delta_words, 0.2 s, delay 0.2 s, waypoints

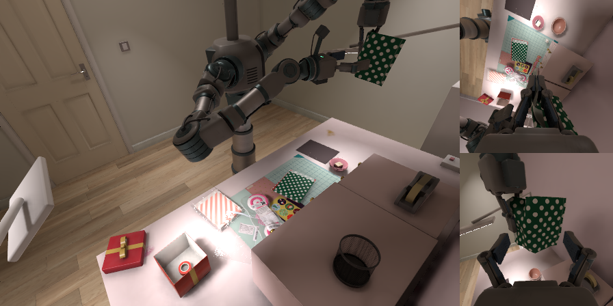R 346 215 696, 97 -3 24, 24 1 -97, 95. L 405 225 772, 0 100 0, 87 0 -50, 2. Base. Camera 817, -5 60 80, 100 9 0

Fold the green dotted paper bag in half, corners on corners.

R right 10 away 5 tipaway 0 open 1 L left 1 up 1 tipaway 0 close 2 B500500500
